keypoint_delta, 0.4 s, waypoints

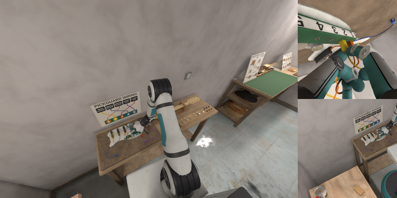R -160 830 461, -69 69 -22, -66 -72 -20, 38, tips 0 28 99, 8 0 147, 16 21 108, -16 22 108, -9 0 148. Base. Camera 1742, 0 67 75, 100 0 0

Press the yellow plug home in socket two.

R500505500498498498503505500t500500500i497493499m500500500r500500500l500492501 B500500500
